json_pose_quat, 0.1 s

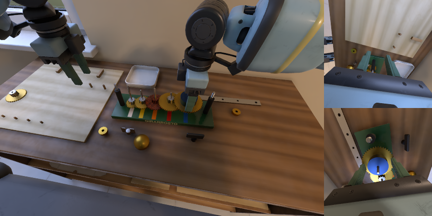R 509 -26 885, 0 1 -100, -100 -5 0, 72. L 495 302 942, 0 -1 -100, 100 4 0, 42. Base. Head 9 52. Camera 220 12 1195, 60 10 -79, 16 -99 0
{"right": {"position": [0.509, -0.026, 0.885], "rotation": [0.002, -0.725, 0.689, 0.004], "gripper": 0.072}, "left": {"position": [0.495, 0.302, 0.942], "rotation": [0.005, 0.691, 0.723, -0.002], "gripper": 0.042}, "base": [0.000, 0.000, 0.000], "head": [0.163, 0.915]}

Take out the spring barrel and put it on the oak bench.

{"right": {"gripper": 0.041}, "head": [0.161, 0.915]}
